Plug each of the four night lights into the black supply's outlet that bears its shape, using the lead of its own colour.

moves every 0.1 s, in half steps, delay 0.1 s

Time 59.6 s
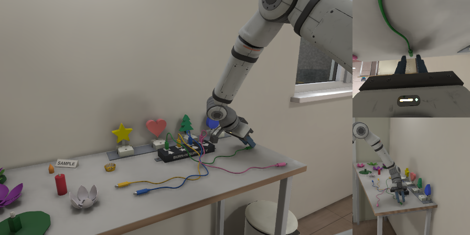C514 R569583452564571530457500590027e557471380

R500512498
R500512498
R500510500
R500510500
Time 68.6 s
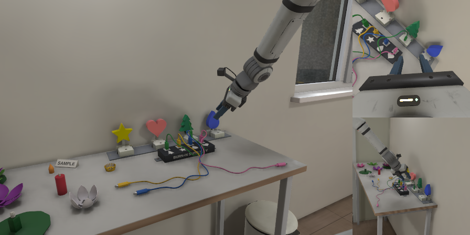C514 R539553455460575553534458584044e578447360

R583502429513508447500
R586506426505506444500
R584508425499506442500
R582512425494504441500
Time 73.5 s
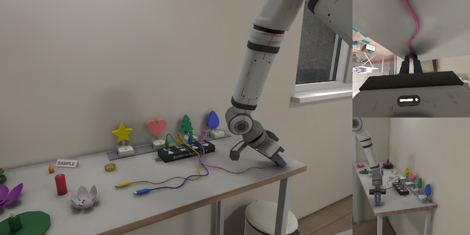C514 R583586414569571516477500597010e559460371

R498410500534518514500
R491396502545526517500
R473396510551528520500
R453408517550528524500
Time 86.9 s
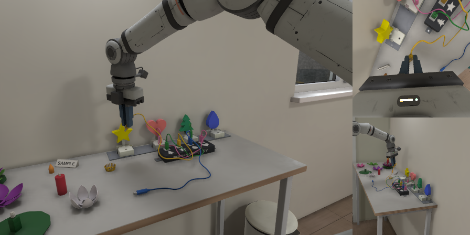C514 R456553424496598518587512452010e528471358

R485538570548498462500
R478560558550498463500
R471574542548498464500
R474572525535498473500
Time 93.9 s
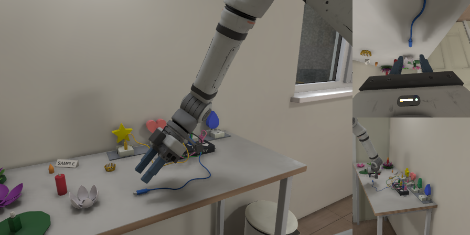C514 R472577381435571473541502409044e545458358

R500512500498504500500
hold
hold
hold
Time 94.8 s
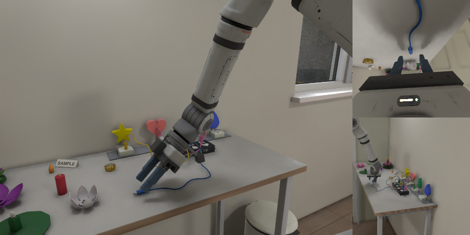C514 R472582381434571474536500407040e543461360

R498510500
R500512500
R500512500
R500512500
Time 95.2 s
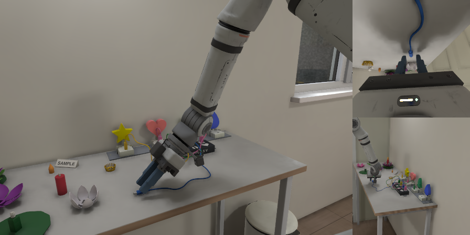C514 R472584380434571474536500407026e542462361

R500510500
R500512500
R500512498
R500500500
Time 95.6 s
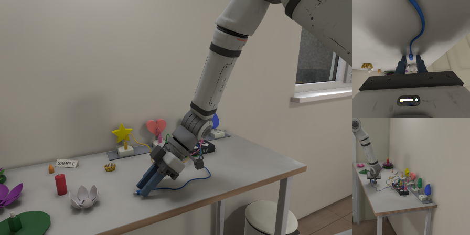C514 R472586381434571474536500407026e541464362

hold
hold
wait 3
R500500498500500500474
hold
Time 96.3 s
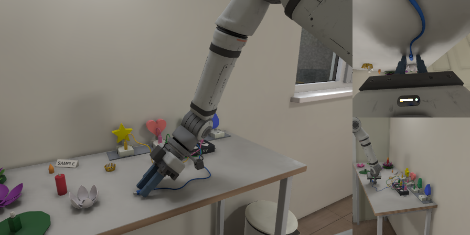C514 R472586381434571474536500407026e541464362

hold
hold
hold
hold
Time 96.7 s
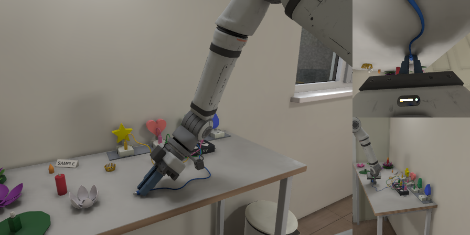C514 R472586380434571474536500407011e541464362

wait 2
R500472500507496504500
R502440500516490510500
R504406501529478517500
R510392509540470520500
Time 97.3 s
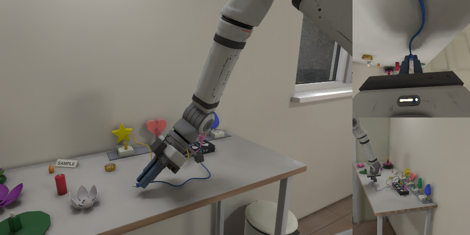C514 R472578380432570476540509409011e543460360

R524392530548468522500
R541406551551470520500
R556430575552472516500
R564454592554472513500
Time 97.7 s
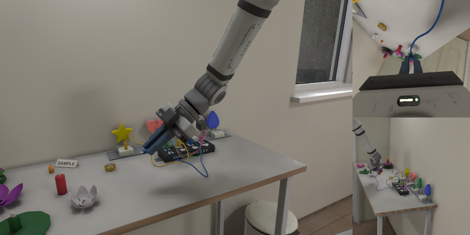C514 R477560386427566483554540426011e555448351

R569472597555472509500
R571482597554472505500
R570488595555470503500
R568494594555468503500
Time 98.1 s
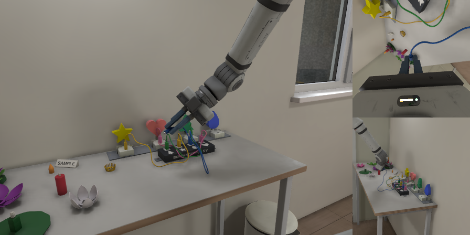C514 R492552408425566494563569464011e565446354

R564498592553468500500
R565500590554468499500
R563500587554468497500
R563500587554466497500
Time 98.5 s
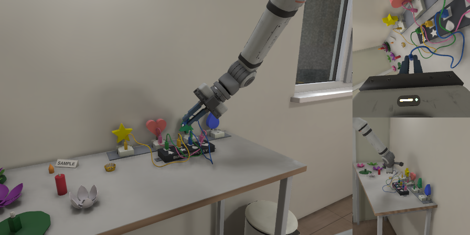C514 R506552427425566501566575508011e571449361

R563502587553466494500
R563504589553466494500
R565506590553466492500
R564508592552466490500
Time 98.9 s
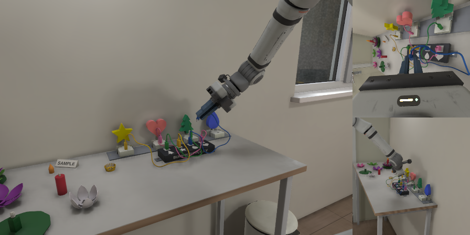C514 R519552445426567508561561550011e577453369

R566508594552468490500
R565512596552468490500
R567518598550466487500
R565530598549468485500
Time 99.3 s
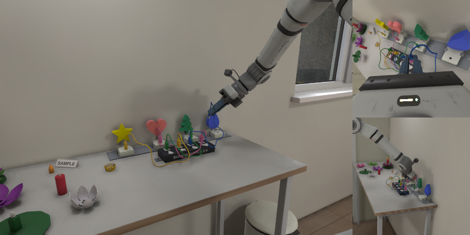C514 R533554465429568515548533581011e582461378

R556552592544470486500
R544570581536470488500
R528570556523478491500
R515556532512488495500
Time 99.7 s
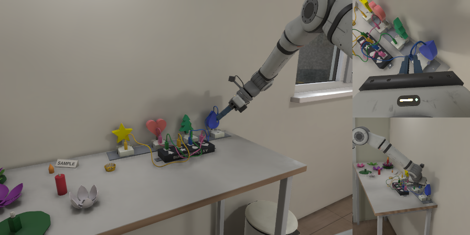C514 R543564481431570519532506595011e587475391

R505528512
R501510504502500499500
hold
hold
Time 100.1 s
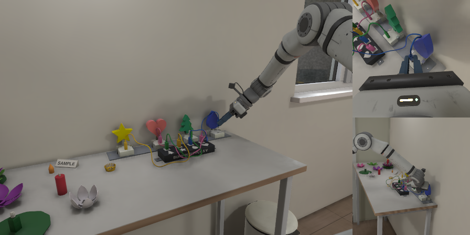C514 R545571486432571519526500596011e588482395

hold
hold
R500508500
R501514502
R501520502
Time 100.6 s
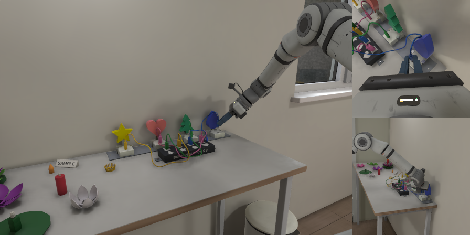C514 R545572486432571519526500596011e587482395

R501518502
R502514500
R502510500
R500510500
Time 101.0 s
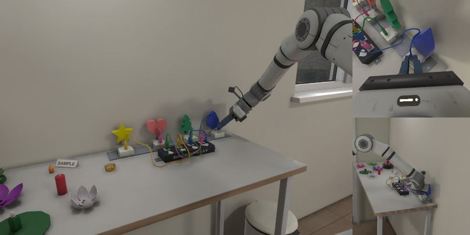C514 R545576486432571519527500596011e588485396

R500510500
R500510500
R500508498
R500508498
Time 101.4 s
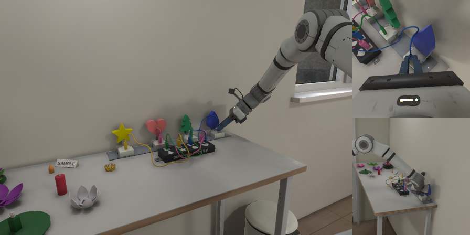C514 R545577486432570519526500596011e588486397

hold
hold
R500510500
R500514500
R500516500
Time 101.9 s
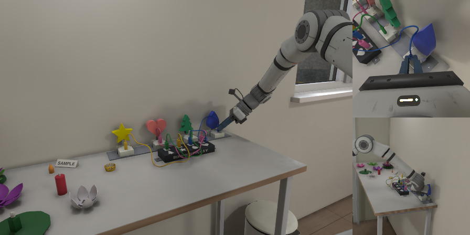C514 R545578486431570519526500596011e588486397

R500520500
R500522500
R500526500
R500524500
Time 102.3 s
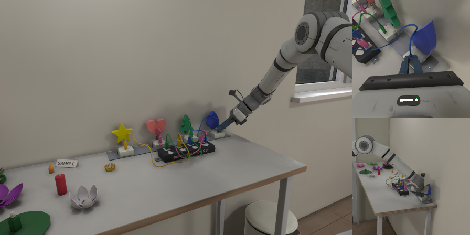C514 R545579486431570519526500596011e588487398

R500526500
hold
hold
R500516500
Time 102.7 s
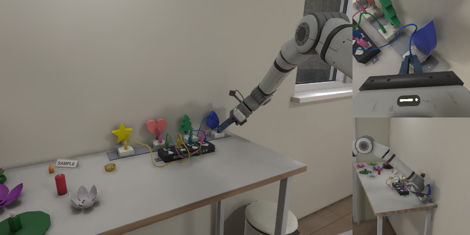C514 R545579486431569519526499596011e588488398

R500508498
R500500498
R500496498
R500494498
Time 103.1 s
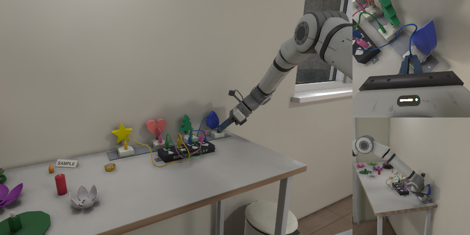C514 R545579486432570519527500596011e588487397

hold
hold
R502496499500500502533
R502498499
hold
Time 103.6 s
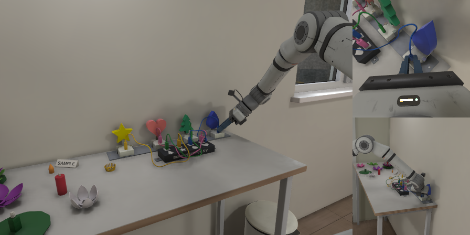C514 R545579486432571519527500596014e588486397

R502500499
R518482494
R535458490
R542424489
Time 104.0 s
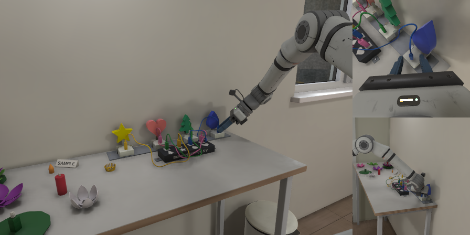C514 R546578485432571519527500596044e588485397

R539402485
R532394471
R531404450500498498500
R537428424
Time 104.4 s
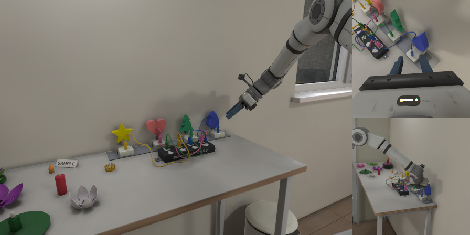C514 R554560482432570519527500596044e593473390

R543450405
R548466394
R547474396
R539482415
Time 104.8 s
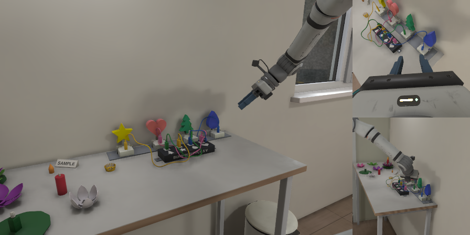C514 R563548464432571519527499596044e596457374

R529488441
R515494471
R505498489
hold
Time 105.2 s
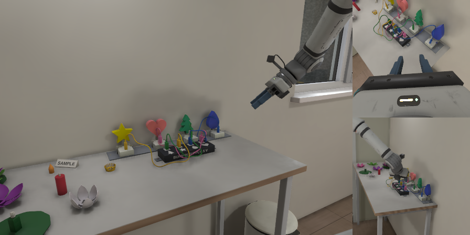C514 R569545451432571519526499596044e599449365

hold
hold
hold
hold
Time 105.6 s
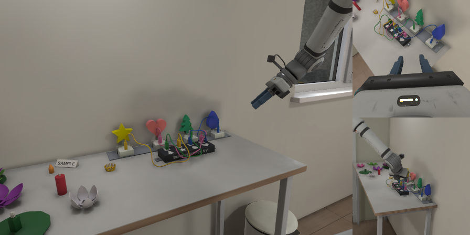C514 R569545450432571519526500597044e599449365

hold
hold
hold
hold
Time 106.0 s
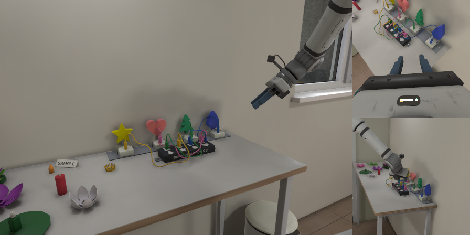C514 R569545450432571518526500597044e599449365

done
